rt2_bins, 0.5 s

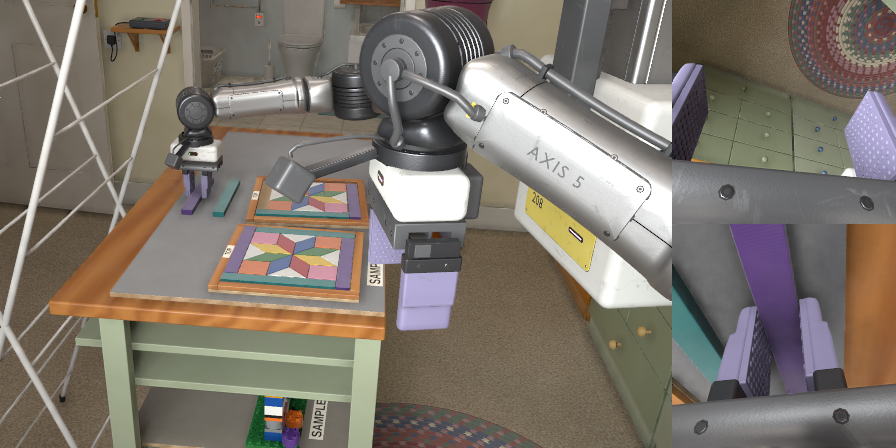R 614 -514 888, 0 0 -100, 97 -23 0, 23. L 419 368 1156, 0 0 -100, 0 -100 0, 94. Base. Camera 563 834 1419, -16 -90 -41, -99 16 5

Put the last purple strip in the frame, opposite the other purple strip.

0 119 130 173 128 128 130 199 128 128 128 128 128 128 0 128 128 128
